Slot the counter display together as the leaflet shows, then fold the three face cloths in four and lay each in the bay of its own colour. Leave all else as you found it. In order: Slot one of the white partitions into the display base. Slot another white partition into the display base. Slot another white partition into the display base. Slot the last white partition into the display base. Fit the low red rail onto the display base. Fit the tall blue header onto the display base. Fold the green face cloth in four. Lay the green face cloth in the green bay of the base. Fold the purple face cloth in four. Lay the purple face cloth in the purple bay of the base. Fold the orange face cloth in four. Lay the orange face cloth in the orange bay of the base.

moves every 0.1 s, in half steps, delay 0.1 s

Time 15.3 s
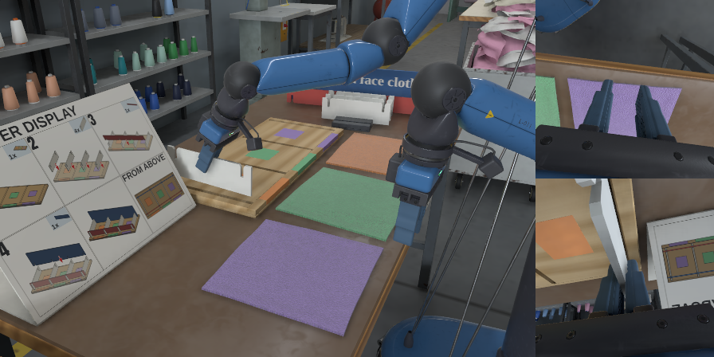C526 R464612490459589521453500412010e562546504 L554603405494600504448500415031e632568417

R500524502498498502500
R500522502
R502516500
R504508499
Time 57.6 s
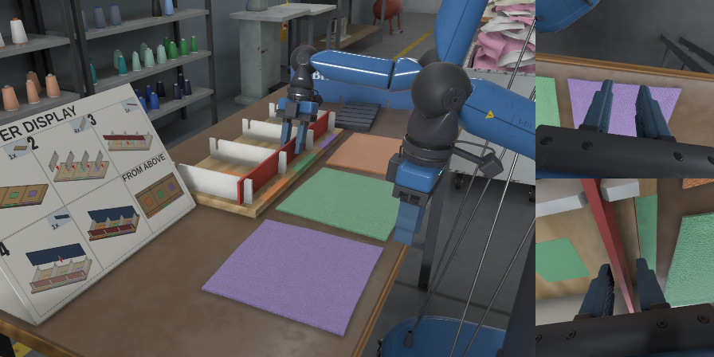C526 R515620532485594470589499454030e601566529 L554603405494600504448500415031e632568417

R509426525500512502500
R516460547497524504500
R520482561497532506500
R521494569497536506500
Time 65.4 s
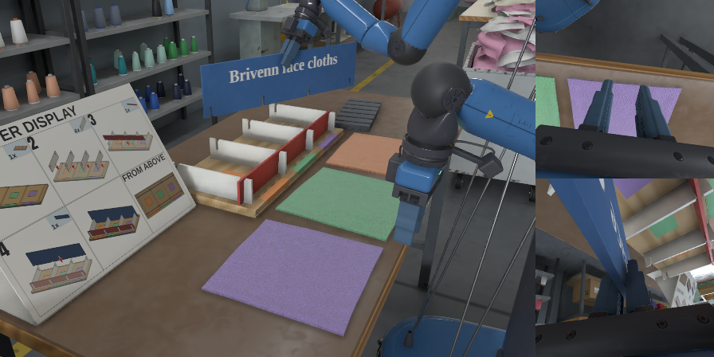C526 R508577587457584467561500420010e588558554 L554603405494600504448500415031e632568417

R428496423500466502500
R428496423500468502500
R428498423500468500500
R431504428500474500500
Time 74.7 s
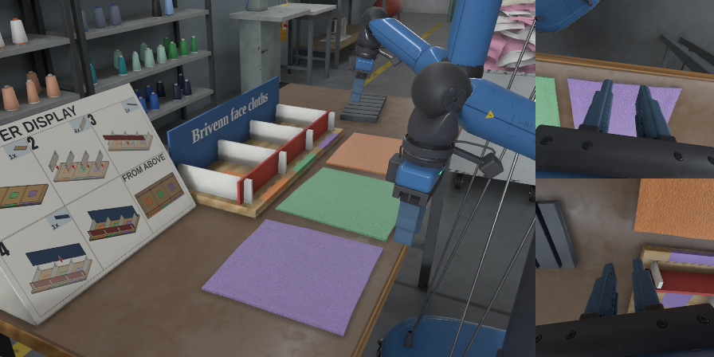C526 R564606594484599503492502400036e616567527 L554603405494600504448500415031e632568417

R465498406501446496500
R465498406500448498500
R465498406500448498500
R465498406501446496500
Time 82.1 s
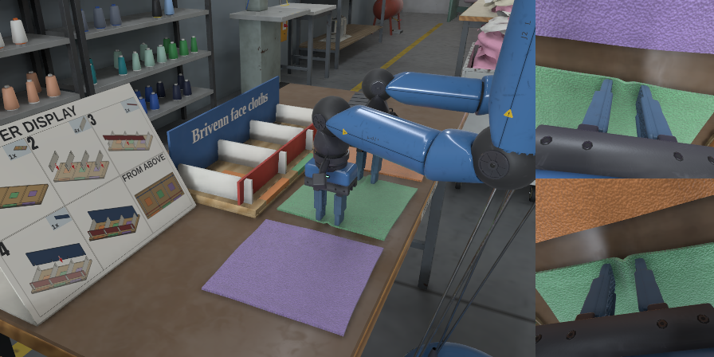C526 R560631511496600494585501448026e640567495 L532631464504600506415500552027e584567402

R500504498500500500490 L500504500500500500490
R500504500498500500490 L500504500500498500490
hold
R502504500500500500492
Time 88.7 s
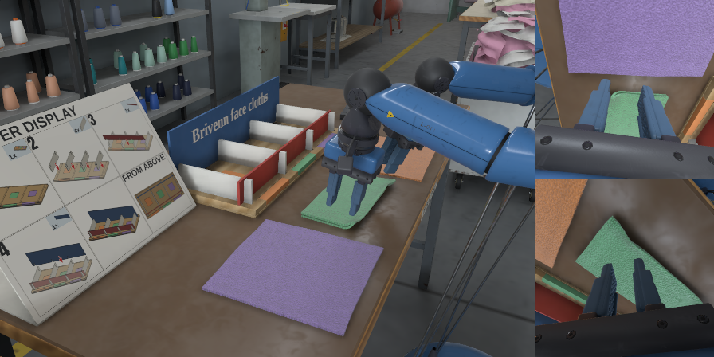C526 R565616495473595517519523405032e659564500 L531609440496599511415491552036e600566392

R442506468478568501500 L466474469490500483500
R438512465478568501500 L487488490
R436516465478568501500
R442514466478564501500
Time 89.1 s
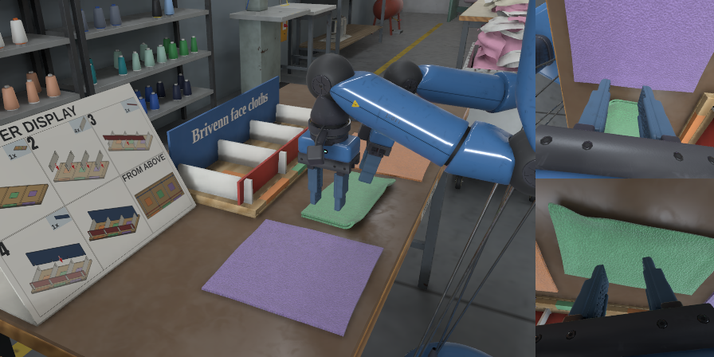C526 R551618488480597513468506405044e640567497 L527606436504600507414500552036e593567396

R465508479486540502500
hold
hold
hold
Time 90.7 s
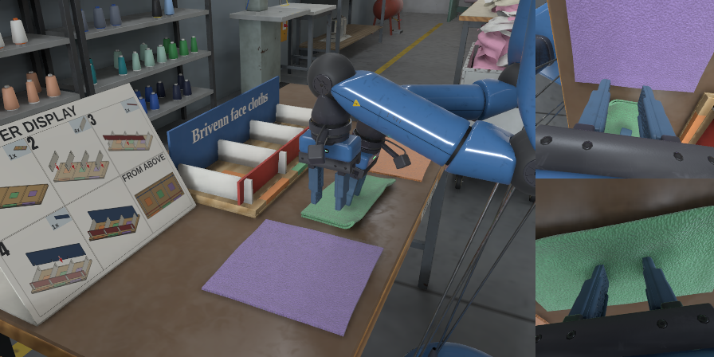C526 R546630486482598511449500414044e634567495 L527606436504600506415500552036e593567396

R502508500500500500490
R502508500500500500490
hold
hold
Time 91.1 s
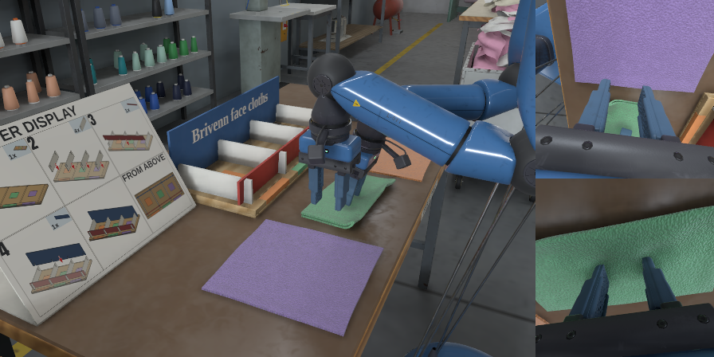C526 R546630486481598511449500414034e635567496 L527606436504600506415500552036e593567396

R502508502500500498490
R502508502500500498490
R502508500500500498490
hold
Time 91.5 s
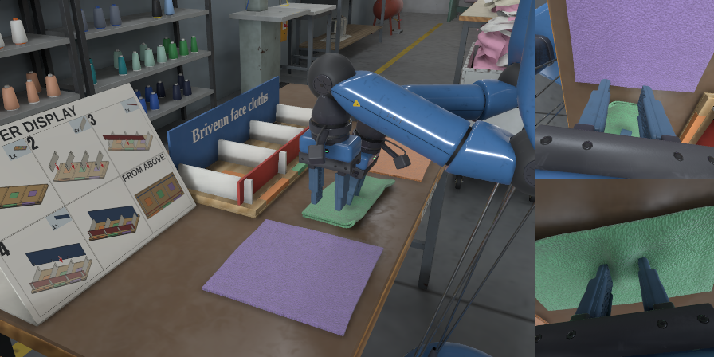C526 R546630486482598511449500414034e634567495 L527606436504600506415500552036e593567396

hold
R502508502500500500490
R502508502500500500490
R502508502500500500490
R502508502500500498490
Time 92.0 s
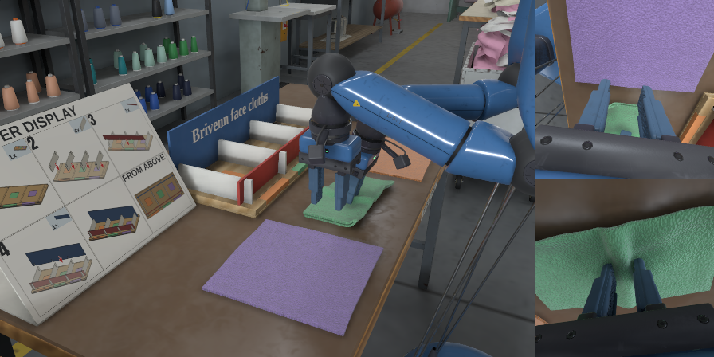C526 R546630486482598511449500414016e634568495 L527606436504600507415500552036e593567396

R502508502500500498492
R502508502500500500492
R502506500500500500492
hold
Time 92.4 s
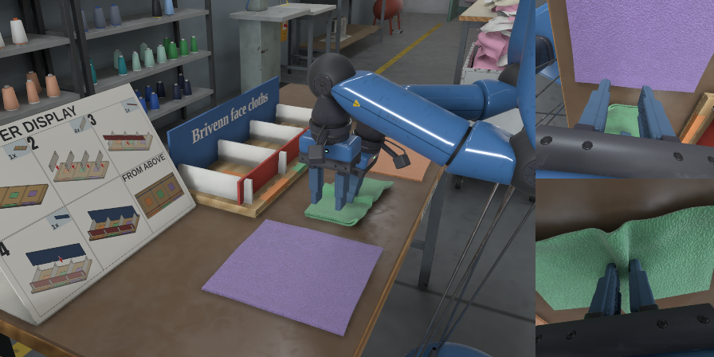C526 R546630486482598510449500414012e634568495 L527606436504600506415500552036e593567396

R502508500500500500495
R502508500500500500495
R502508500500500498495
hold
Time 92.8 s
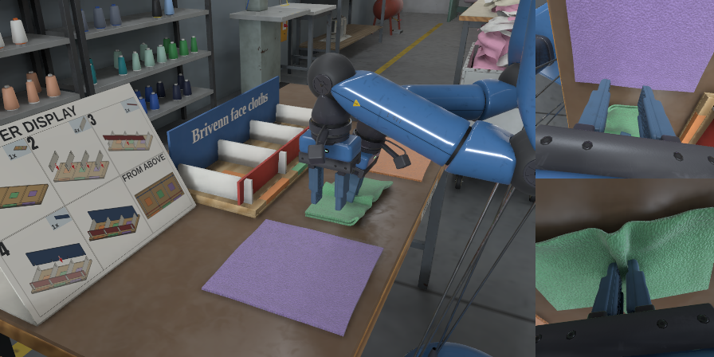C526 R546630486482598511449500414011e635568496 L527606436504600506415500552036e593567396

hold
hold
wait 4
R502466500
R502422500
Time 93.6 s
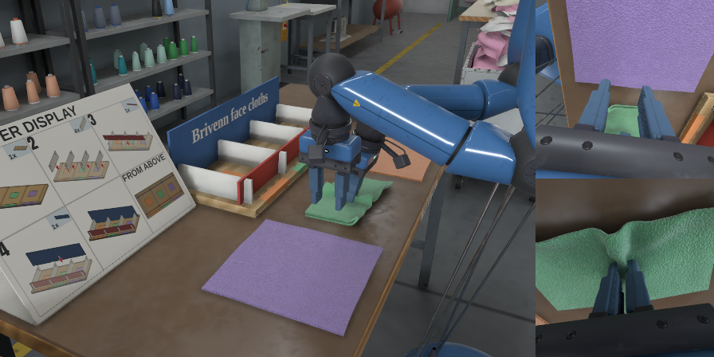C526 R546627486482598511449500414010e635568496 L527606436504600506415500552036e593567396

R500402500
R500402500
R500400500
R500408500
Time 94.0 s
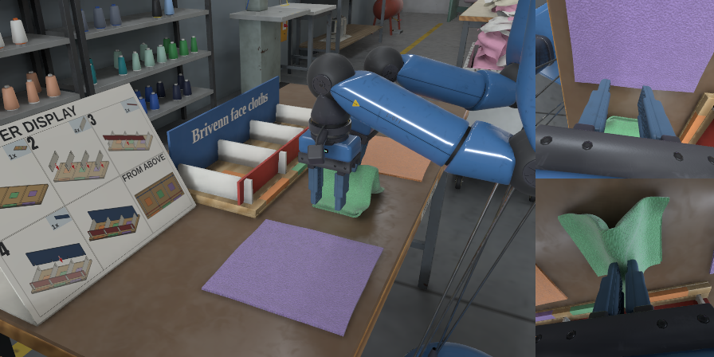C526 R546605486482598510449500414010e632567495 L527606436504600506415500552036e593567396

R500444500
R500480500
hold
hold
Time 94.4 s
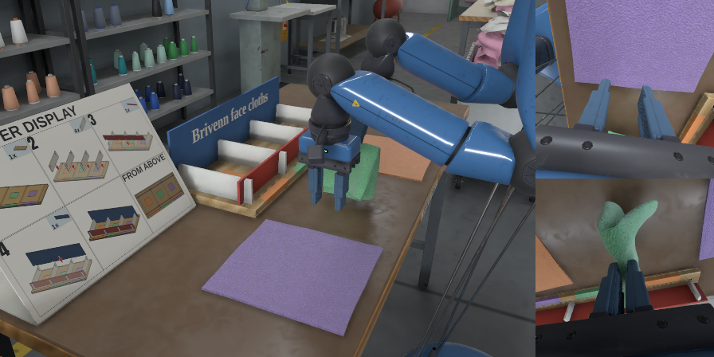C526 R546598486482598511449500414010e630567495 L527606436504600506415500552036e593567396

hold
hold
hold
R502498500
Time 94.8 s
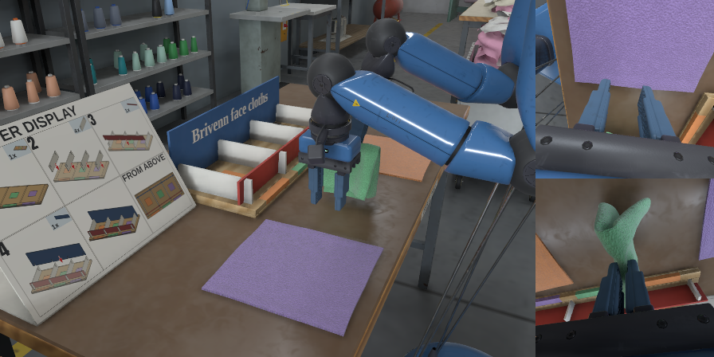C526 R546598486482598511449500414010e630567495 L527606436504600506415500552036e593567396

hold
hold
hold
hold
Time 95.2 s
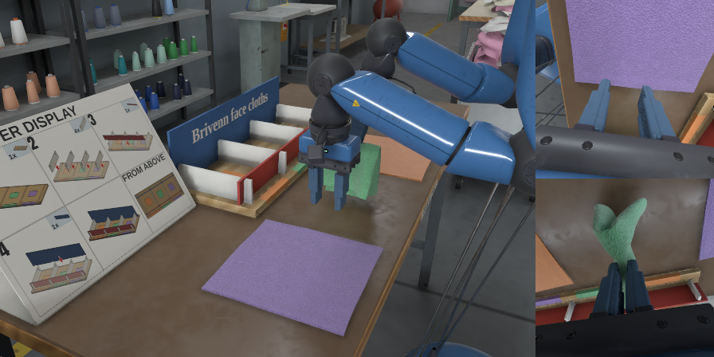C526 R546598486483598511449500414010e630567495 L527606436504600506415500552036e593567396

R459478504500496500500
R418456511500492500500
R401446513500492500500
R401448513500494500500
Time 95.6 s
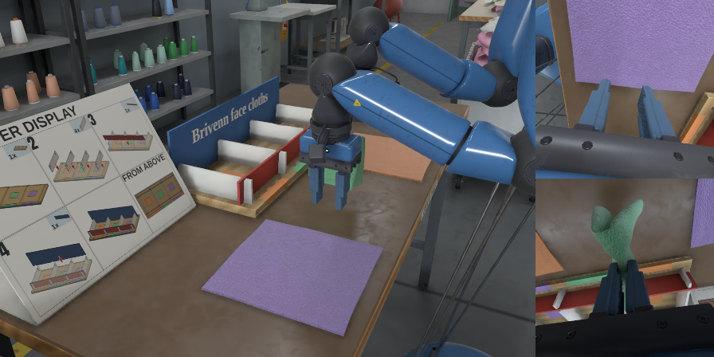C526 R532590488482598510453500412010e615565493 L527606436504600506415500552036e593567396

R403450515500494502500
R404454519502492502500
R404466525
R401476533
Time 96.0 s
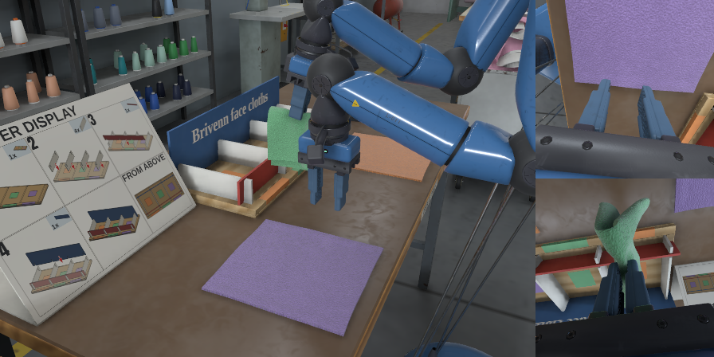C526 R510581492482598509457501410010e593557492 L527606436504600506415500552036e593567396

R401490541500498502500
R403500547
R415508547
R430514541
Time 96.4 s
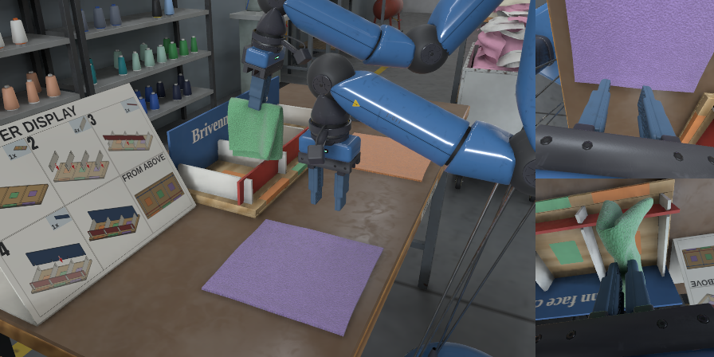C526 R489581502482598509457500410010e577546496 L527606436504600506415500552036e593567396

R452526542
R474536545
R491542549
R501540553498500502500
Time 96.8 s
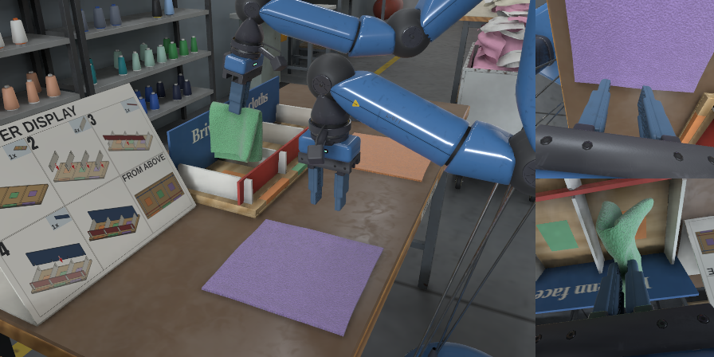C526 R482588512481598509457500410010e572541501 L527606436504600506415500552036e593567396

R511536552496500501500
R519532553495500503500
R525530552494500503500
R527530550491500505500
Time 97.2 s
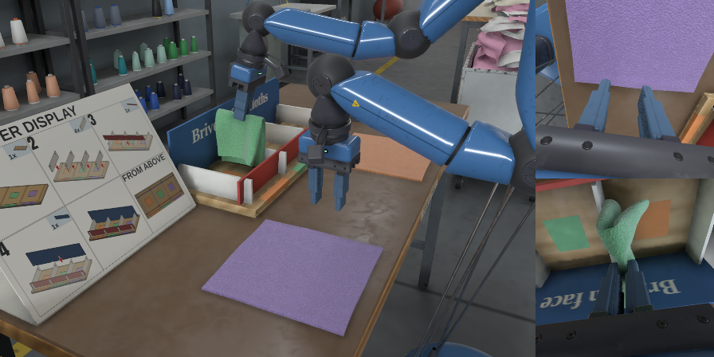C526 R485595524480598505457496410010e576544507 L527606436504600506415500552036e593567396

R528528548489500507500
R528530548487500506500
R526532548485500506500
R524534548485500508500
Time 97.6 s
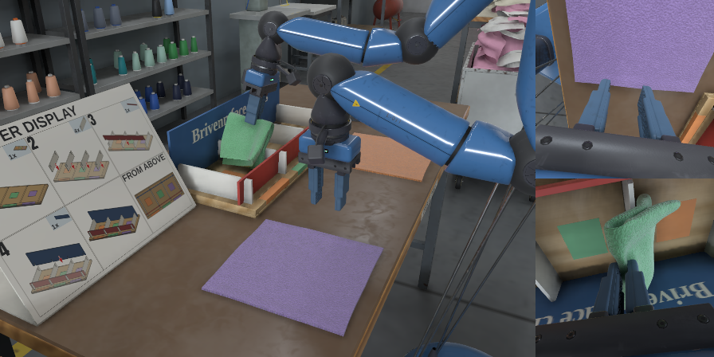C526 R491602535475597495457485411010e582548513 L527606436504600506415500552036e593567396

R524536544485500508500
R524540542483500508500
R521542539483500508500
R519544537485500508500
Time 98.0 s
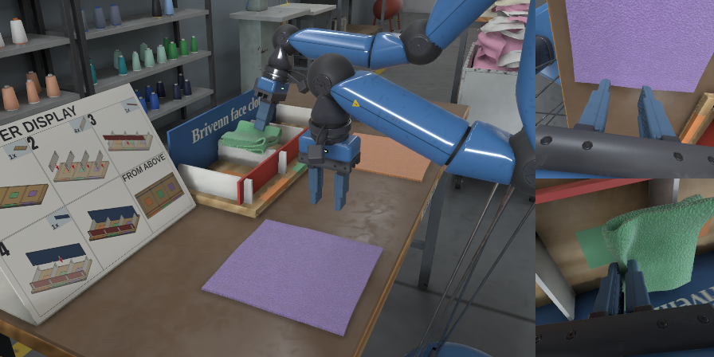C526 R496611544469594483459471414010e586549520 L527606436504600506415500552036e593567396

R519548537
R519550537504500499500
R519538537519500493500
R519522535528500488513
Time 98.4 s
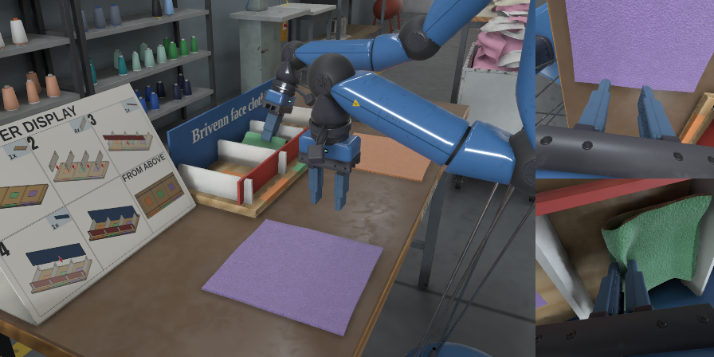C526 R500621553470594485459473413010e586548523 L527606436504600506415500552036e593567396

R511508520519500491500
hold
hold
R502502500
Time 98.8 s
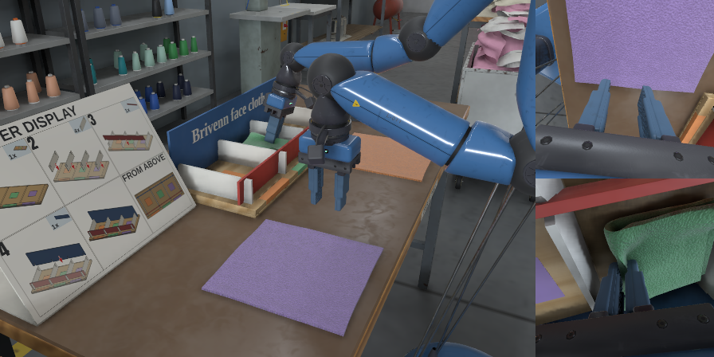C526 R502622555473596493458482411010e586548522 L527606436504600506415500552036e593567396

hold
hold
R500500500
hold
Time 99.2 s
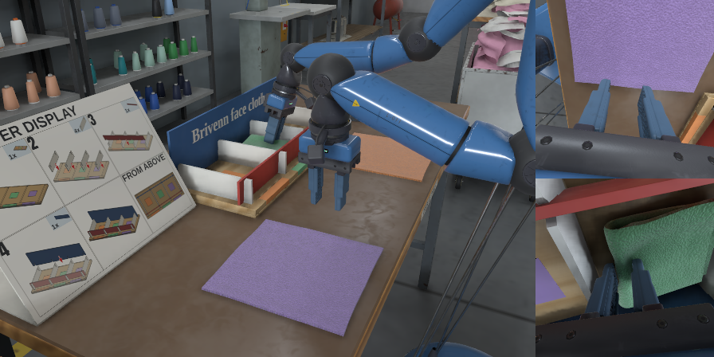C526 R502623555474596493458482411023e586548522 L527606436504600506415500552036e593567396

hold
hold
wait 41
R503470505
R507440507502500498500
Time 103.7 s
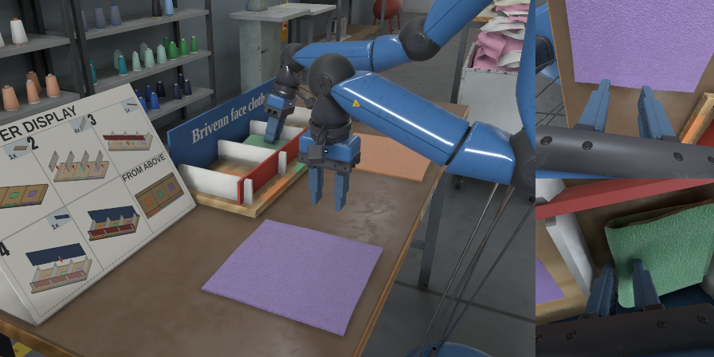C526 R502620555474596493458482411023e587549522 L527606436504600506415500552036e593567396

R514424504505500497500
R525424493509500495514
R544438474513500494500
R559456456513500494500
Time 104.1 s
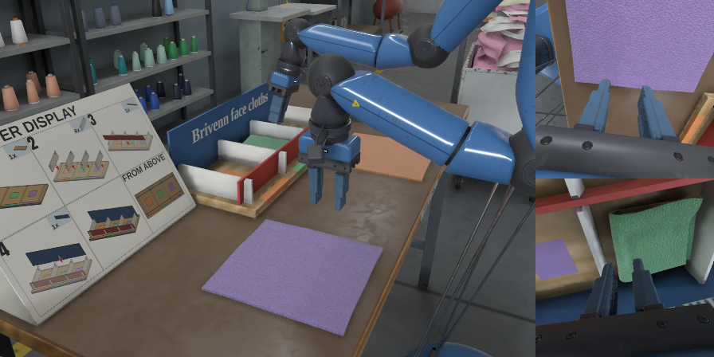C526 R508604554477597500458490410025e593554518 L527606436504600506415500552036e593567396

R568474445511500493500
R573488439509500495500
R575496440507500495500
R568498443507500495500
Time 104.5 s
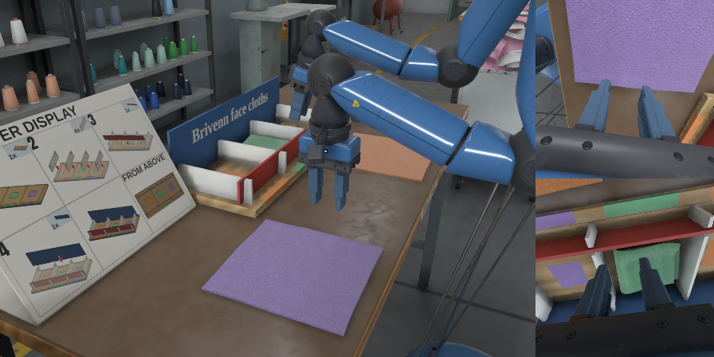C526 R524601541480598507457498410037e607562507 L527606436504600506415500552036e593567396

R543500464
hold
hold
hold
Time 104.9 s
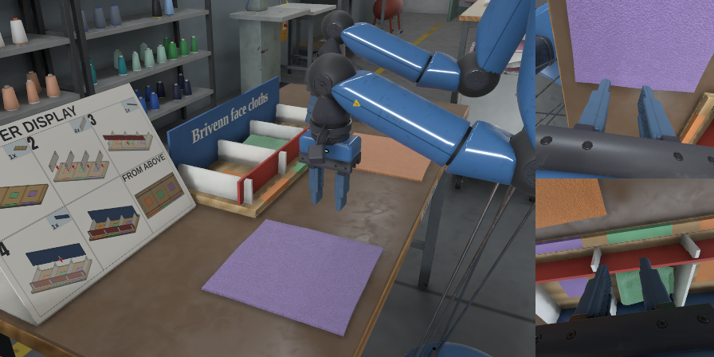C526 R529601536481598509457500410037e613564504 L527606436504600506415500552036e593567396

hold
hold
B500502500
B500509500
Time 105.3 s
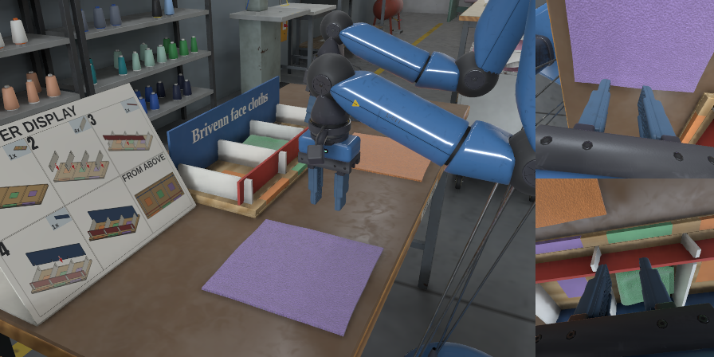C526 R529601536481598509457500410037e612564504 L527606436504600506415500552036e593567396

B500519500
B500528499
B499536499
B499544500
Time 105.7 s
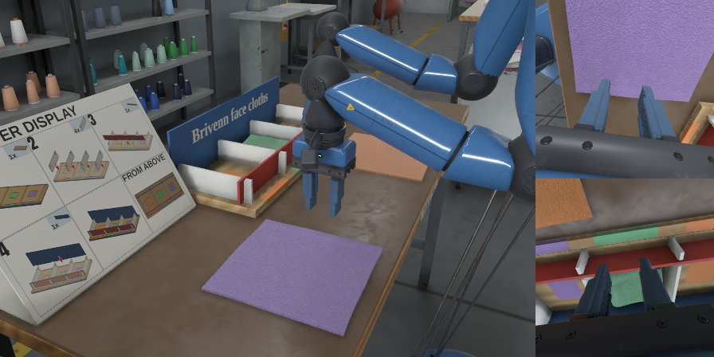C526 R524601527481598508457499410037e607564494 L522606426504600506415500552036e588567386

L501500496500500500500 B499549500
B499553500
B499554500
B500555500
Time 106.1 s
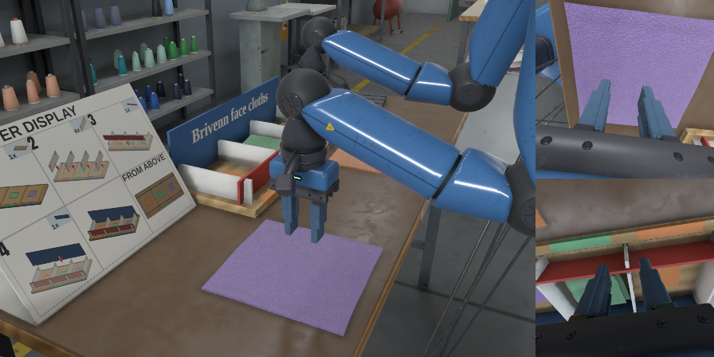C526 R513601505481598509457500410037e597564473 L512606405504600506415500552036e578567365

B500553499
B499550499
B499545500
B499538500
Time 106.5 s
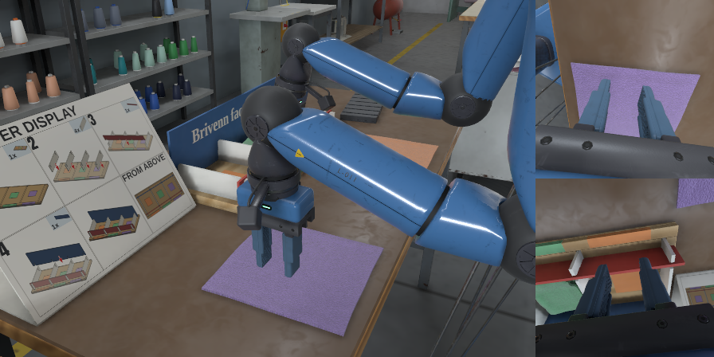C526 R503601485481598509457500410037e587564454 L501606385504600506415500552036e567567345

B500530500
B500521500
B500512500
hold
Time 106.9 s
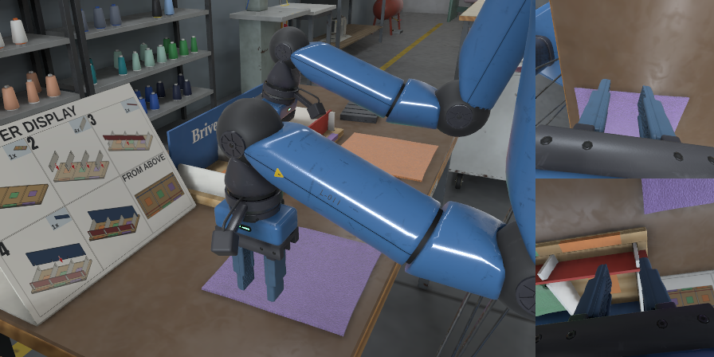C526 R499600477481598509457500410037e583564446 L497606376504600506415500552036e563567337

hold
hold
hold
L498500498
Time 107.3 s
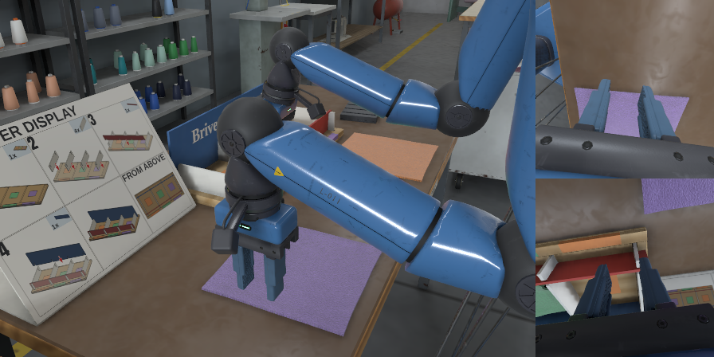C526 R499601477481598509457500410037e582564445 L497606377504600506415500552036e563567337

hold
hold
hold
hold
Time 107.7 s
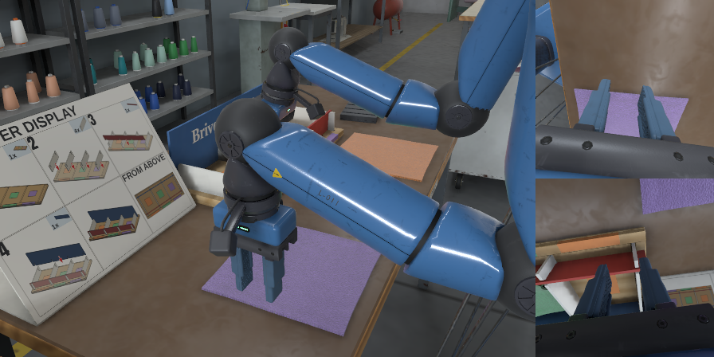C526 R499601477481598509457500410037e582564445 L497606376504600506415500552036e563567337

R517512482500472498500 L506518529500498500500
R534526462503442494500 L510538558500494500500
R539530455503434494500 L513544568500492500500
R539528455503434494500 L511542568500492500500
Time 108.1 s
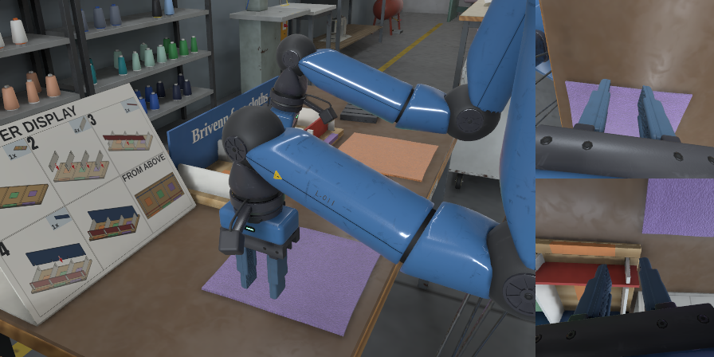C526 R505605470482598504490502401037e588566442 L498612387504600506413500549036e560567337

R541530455503432494500 L510542570500494500500
R538530457501432492500 L511540566502494500500
R538530457501434492500 L506524541
R540530457501434494500 L502508514
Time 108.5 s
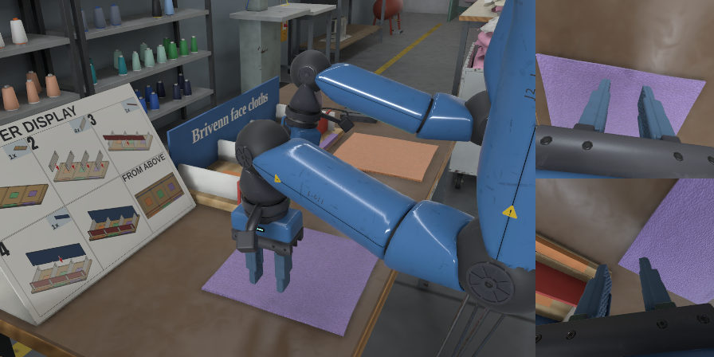C526 R513612461487599497540503409037e596567439 L500620399503600506411500546036e556568340

R540528457503434494500
R540528457503434494500
R540530457503434494500
R537528463503438494500
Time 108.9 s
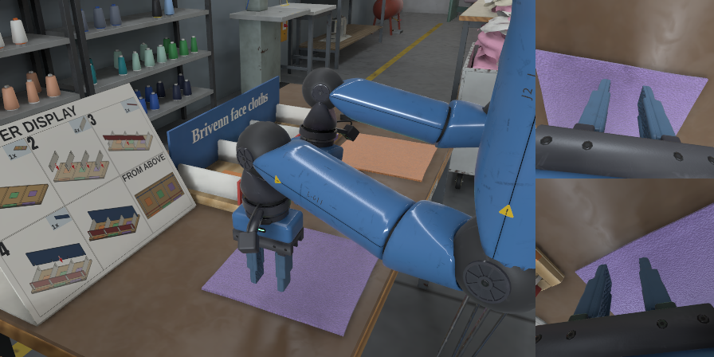C526 R522618451494600494580502440037e603567436 L500620399503600506411500545036e556568340

R523516477501462496500
hold
hold
R500500500500500500500
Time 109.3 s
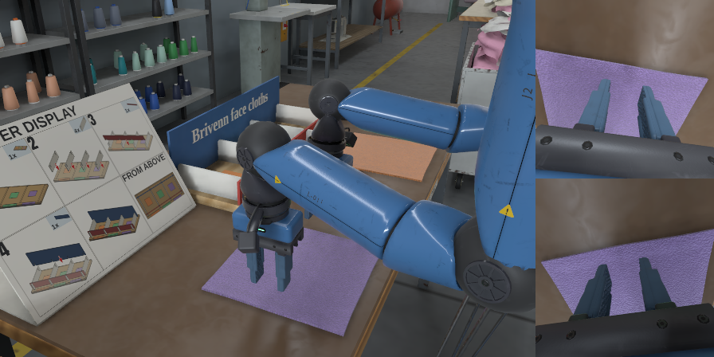C526 R525621448496600494589500455037e605568436 L500620399503600506411500545036e556568340

hold
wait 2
R500534500 L502534498500498500500
R500564500500498500500 L503564496
R500552500 L502554498
